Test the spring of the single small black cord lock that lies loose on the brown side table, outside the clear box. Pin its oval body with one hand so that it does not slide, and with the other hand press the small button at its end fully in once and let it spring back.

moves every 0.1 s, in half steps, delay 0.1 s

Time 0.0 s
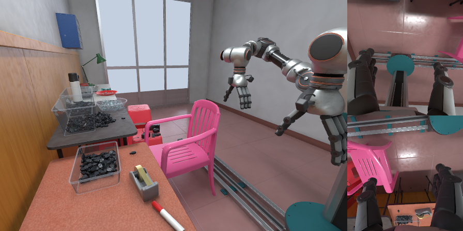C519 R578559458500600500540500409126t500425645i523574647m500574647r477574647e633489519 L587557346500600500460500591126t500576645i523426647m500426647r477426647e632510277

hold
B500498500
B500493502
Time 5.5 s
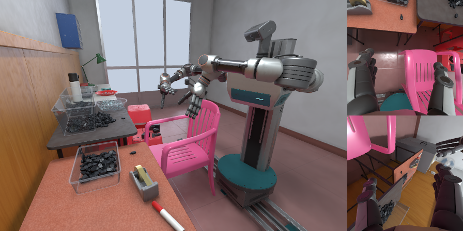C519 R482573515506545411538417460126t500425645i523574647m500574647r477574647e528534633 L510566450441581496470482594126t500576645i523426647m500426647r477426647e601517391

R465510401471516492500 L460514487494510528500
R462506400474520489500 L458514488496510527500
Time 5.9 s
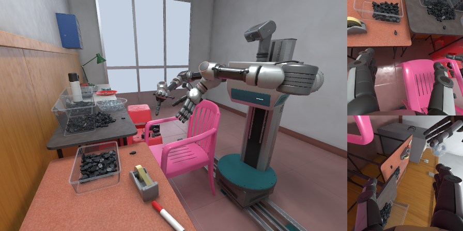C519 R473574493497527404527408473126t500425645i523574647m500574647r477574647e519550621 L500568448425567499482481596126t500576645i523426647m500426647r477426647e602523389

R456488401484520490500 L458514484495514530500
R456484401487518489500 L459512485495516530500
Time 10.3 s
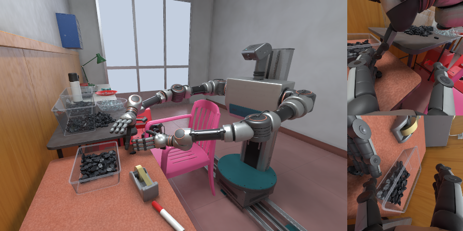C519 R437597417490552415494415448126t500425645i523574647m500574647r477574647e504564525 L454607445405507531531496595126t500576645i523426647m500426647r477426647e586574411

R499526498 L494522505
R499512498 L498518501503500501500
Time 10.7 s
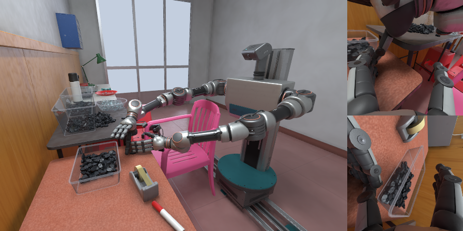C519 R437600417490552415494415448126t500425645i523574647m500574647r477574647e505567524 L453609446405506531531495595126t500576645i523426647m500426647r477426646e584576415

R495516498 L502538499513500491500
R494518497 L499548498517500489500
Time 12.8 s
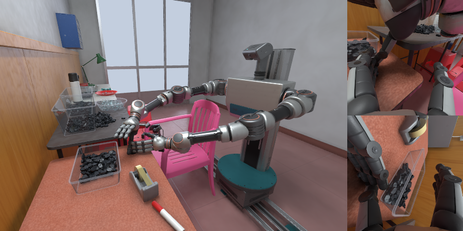C519 R440601419489551415496414449126t500429647i523574647m500574647r477574647e502566530 L453610446405505530530497595126t500576645i523426647m500426647r477427647e584577417

R490518494t500481490
R484512490t500481490
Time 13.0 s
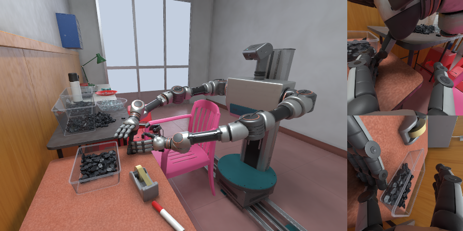C519 R440600418489551415496414449126t500426646i523574647m500574647r477574647e503566528 L453610446405505530530497595126t500576645i523426647m500426647r477427647e584577417

R478504491t500482490 L502548499
R481498494 L502540499520502487500r500498500
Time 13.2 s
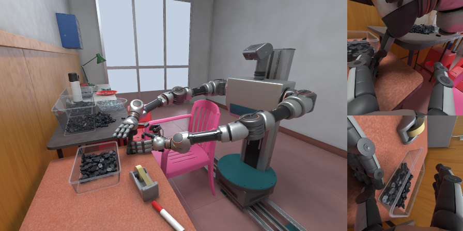C519 R438599417490551415495414449126t500419642i523574647m500574647r477574647e505567524 L453610446405505530530497595126t500576645i523426647m500426647r477426646e584577417

R489494497t500490494 L501530502515502490500
R492488497t500495497 L501520502513502491500
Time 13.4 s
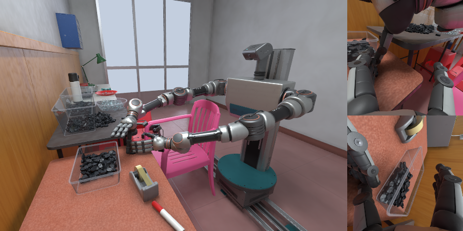C519 R438598417490552415495414449126t500411638i523574647m500574647r477574647e505567523 L453610446405505530530499595126t500576645i523426647m500426647r477425646e584577416

R495484498t500508505 L501510502512500492500
R498484501t500513507 L501500502509500495500
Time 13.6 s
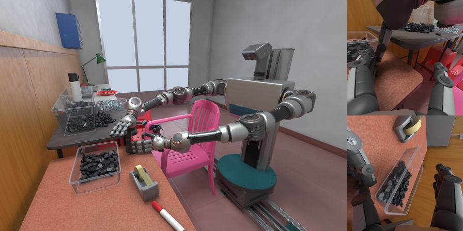C519 R437596417490552415494415448126t500411638i523574647m500574647r477574647e505565524 L453610446405507530530499595126t500576645i523426647m500426647r477424646e585576415

R502480504t500513507 L504486500505502497500r500501500
R505466513 L518466495r500502500
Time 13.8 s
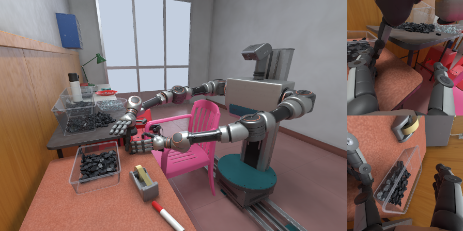C519 R437594417490552415494415448126t500420643i523574647m500574647r477574647e504563526 L453609446405507530530498595126t500576645i523426647m500426647r477424646e585575414

R512448528 L536452491
R522438538 L546446497
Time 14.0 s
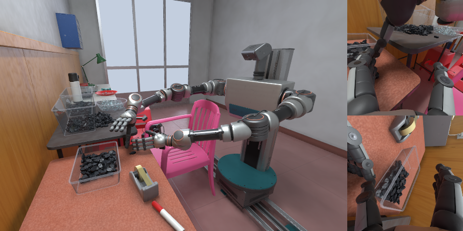C519 R438588420490552415494415448126t500423644i523574647m500574647r477574647e501557532 L456604445405507530530497595126t500576645i523426647m500426647r477426646e589574407

R530434541 L550444510
R537436542 L551448525
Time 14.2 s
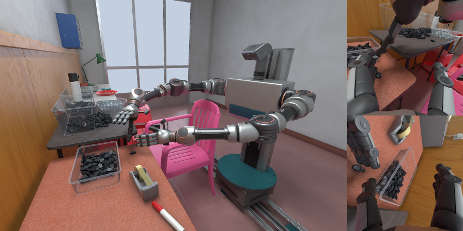C519 R442581425489552415494414449126t500423644i523574647m500574647r477574647e499550541 L462597446405507530530496595126t500576645i523426647m500426647r477426646e594574400

R542440541 L550454535
R539450536 L542466537
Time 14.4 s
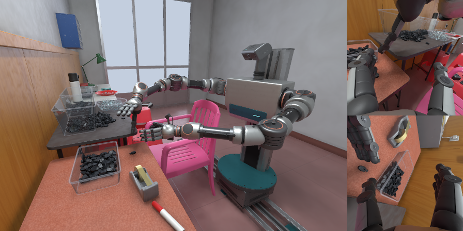C519 R446574429489552415494414449126t500424644i523574647m500574647r477574647e498543549 L468592450405507530530496595126t500576645i523426647m500426647r477426646e598579397

R530464527 L530476532
R516484514 L516488519
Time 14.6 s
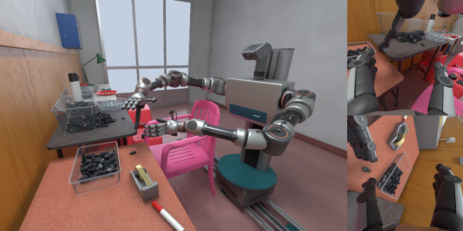C519 R450569432489552415494414449126t500424644i523574647m500574647r477574647e498538554 L471589454405507530530496595126t500576645i523426647m500426647r477426646e600584396

hold
hold
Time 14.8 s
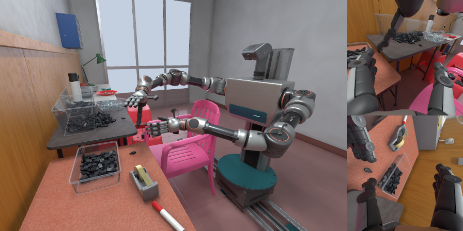C519 R451569433490552415494415448126t500424644i523574647m500574647r477574647e498538555 L472588454405507531530496595126t500576645i523426647m500426647r477426646e600585396

hold
hold
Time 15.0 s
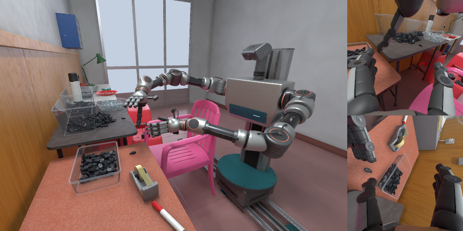C519 R450569433490552415494415448126t500424644i523574647m500574647r477574647e498538555 L472588454405507531530496595126t500576645i523426647m500426647r477426646e600585396

hold
hold
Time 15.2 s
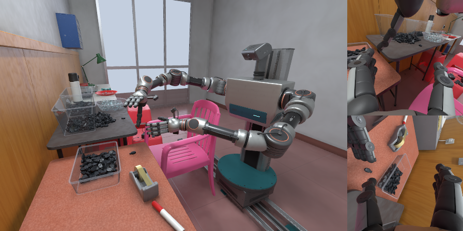C519 R450569433490552415494415448126t500424644i523574647m500574647r477574647e498538555 L472588454405507531531496595126t500576645i523426647m500426647r477426646e600585396

hold
hold
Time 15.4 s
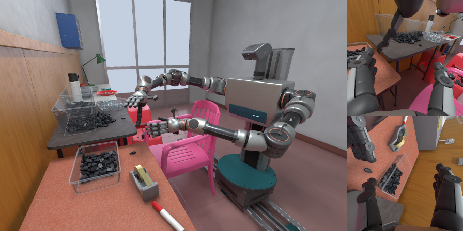C519 R450569433490552415494415448126t500424644i523574647m500574647r477574647e498538555 L472588454405507531531496595126t500576645i523426647m500426647r477426646e600585396

hold
R500500500
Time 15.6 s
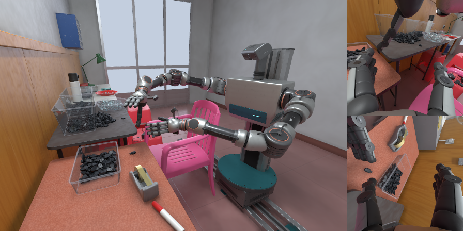C519 R450569433490552415494415448126t500424644i523574647m500574647r477574647e498538555 L472588454405507531531496595126t500576645i523426647m500426647r477426646e600585396

done
